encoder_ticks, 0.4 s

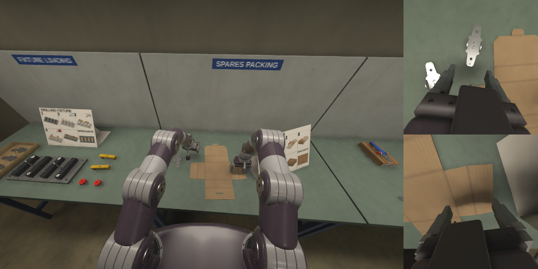R joints 8 54 19 78 8 30 -15, 506 -241 898, -1 7 -100, 0 -100 -7, 94. L joints -11 59 15 66 6 15 -8, 645 71 943, 41 -11 -91, -23 -97 1, 71. Torso joints 817. Base. Camera 28 -1 1696, 72 1 -70, 1 -100 0
2145,2665,2264,2940,2137,2385,1873,94,1925,2716,2221,2799,2117,2217,1955,71,817,0,0,2048

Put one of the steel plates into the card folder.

2146,2662,2266,2943,2140,2378,1870,94,1926,2807,2197,2695,2163,2206,1891,71,817,0,0,2048
